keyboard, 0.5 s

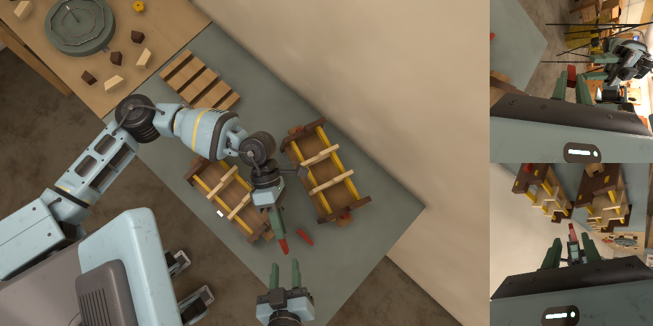R 93 825 -46, 10 60 79, -88 42 -21, 38. L 85 841 35, 27 42 -87, -30 -82 -49, 17. Base. Camera 1137, 0 97 23, 100 0 0

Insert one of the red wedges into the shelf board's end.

R> d3 f5 k1 q1 L> d2 f33 s4 i15 e8 j2 x16
